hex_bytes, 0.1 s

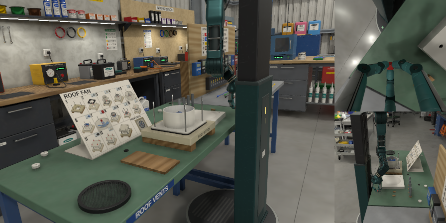R 394 387 1490, 0 100 0, -92 0 38, 10, tips 0 -12 152, 12 7 151, -12 7 151. Base. Camera 1233, -2 26 97, 100 6 0

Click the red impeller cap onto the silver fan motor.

7CF86C7C77FB80373FEEF800800800800800800800800800800800800
